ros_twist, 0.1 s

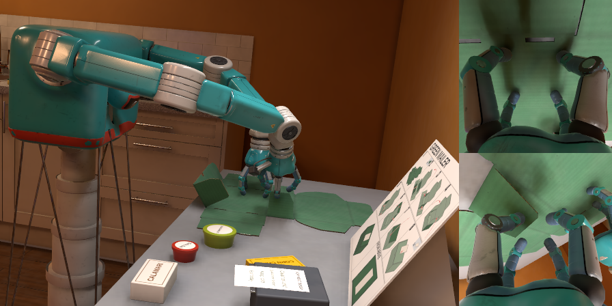R 585 -87 67, 4 50 -87, 4 86 50, 42, tips 0 -28 124, 28 0 123, 0 28 123, -28 0 123. L 523 42 15, 0 0 -100, 75 67 0, 76, tips 0 44 123, 48 0 123, 0 -45 123, -43 0 123. Base. Camera 547 -1447 433, -7 98 -21, 99 9 9

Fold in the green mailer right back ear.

right_twist: {linear: {x: 0.005, y: 0.057, z: -0.079}, angular: {x: 0.00, y: 0.00, z: 0.00}}
right_gripper: {position: 0.041}
right_thumb: {thumb_x: 0.000, thumb_y: 0.000, thumb_z: 0.000}
right_index: {index_x: 0.000, index_y: 0.000, index_z: 0.000}
right_middle: {middle_x: 0.000, middle_y: 0.000, middle_z: 0.000}
right_ring: {ring_x: 0.000, ring_y: 0.000, ring_z: 0.000}
left_twist: {linear: {x: 0.000, y: 0.000, z: 0.000}, angular: {x: 0.00, y: 0.00, z: 0.00}}
left_gripper: {position: 0.076}
left_thumb: {thumb_x: 0.000, thumb_y: 0.000, thumb_z: 0.000}
left_index: {index_x: 0.000, index_y: 0.000, index_z: 0.000}
left_middle: {middle_x: 0.000, middle_y: 0.000, middle_z: 0.000}
left_ring: {ring_x: 0.000, ring_y: 0.000, ring_z: 0.000}
cmd_vel: {linear: {x: 0.000, y: 0.000}, angular: {z: 0.00}}
